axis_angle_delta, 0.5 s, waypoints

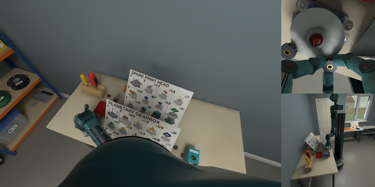R 426 225 95, 0 0 -100, -65 -76 0, 18, tips 0 -13 151, 16 9 152, -18 10 153. Base. Camera 102 -15 861, 55 -13 -83, -23 -97 0

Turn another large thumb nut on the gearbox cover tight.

position: -0.3 -0.2 0.2; rotation: -0.02 -0.06 -1.00 4.2; gripper: 0.0; thumb: 0.0 1.9 -1.1; index: -2.4 -1.4 -1.6; middle: 2.8 -1.7 -1.8
base: 0.0 0.0 0.0
